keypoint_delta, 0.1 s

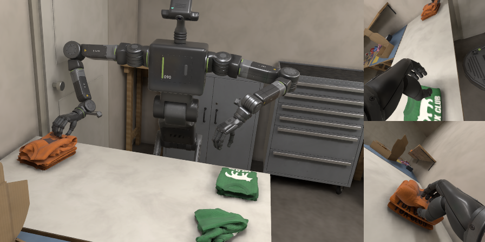R -523 755 1600, -27 77 -58, -32 -64 -70, 33, tips 15 23 124, 21 71 125, 4 71 125, -12 68 122, -28 71 109. L 230 686 1464, 1 100 0, 96 -1 29, 40, tips 15 -19 125, 21 -74 126, 4 -75 125, -13 -75 122, -28 -76 110. Base. Camera 1590, 3 37 93, 100 -7 0

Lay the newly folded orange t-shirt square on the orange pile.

R500500500499497497501503503t500500500i500498500m500498500r500502500l500500500 L500500500495500499504500501t500500500i500500500m500500500r501500500l500500500 B500500500
